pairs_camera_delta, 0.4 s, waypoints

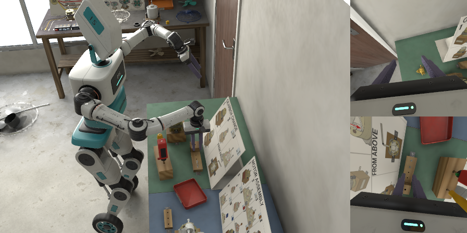R 114 161 1914, 5 77 64, -99 12 -8, 24. L 141 -267 2180, 57 65 51, -3 63 -77, 90. Base. Camera 1456, -4 -77 -63

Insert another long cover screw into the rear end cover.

R: position x=+2 y=+57 z=+20 rotation rx=-0.5 ry=+2.5 rz=+2.3 | L: position x=+0 y=+0 z=+0 | base forward=+0 left=+0 turn_left=+0.0
